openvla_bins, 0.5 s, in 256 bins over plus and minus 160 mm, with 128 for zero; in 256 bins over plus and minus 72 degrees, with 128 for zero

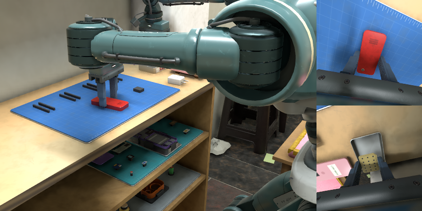R -10 -205 1387, 5 87 48, -79 -26 55, 40. L -148 -19 1083, -1 91 41, -46 36 -81, 46. Base. Camera 458, 1 -91 -41

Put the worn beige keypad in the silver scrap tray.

124 137 131 128 128 128 88 128 129 128 128 128 128 137 128 128 128
